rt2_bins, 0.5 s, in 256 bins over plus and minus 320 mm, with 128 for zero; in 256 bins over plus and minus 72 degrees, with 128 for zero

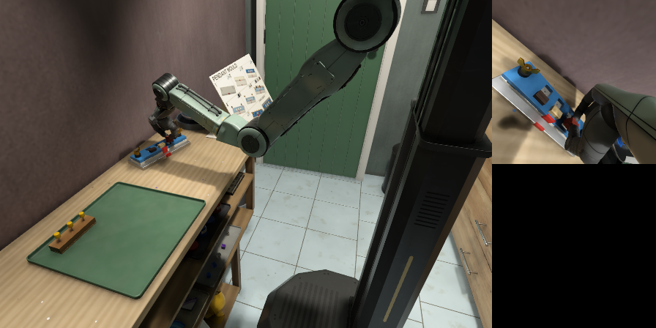R 729 -139 54, -18 -28 -94, 96 -27 -10, 2, tips 22 41 128, 25 69 131, 8 54 76, -13 52 67. Base. Camera 65 713 585, 32 -78 -54, -93 -37 -2

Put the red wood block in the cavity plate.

0 128 127 126 123 130 129 255 128 128 128 128 128 128 128 128 128 128 128 128 128 128 128
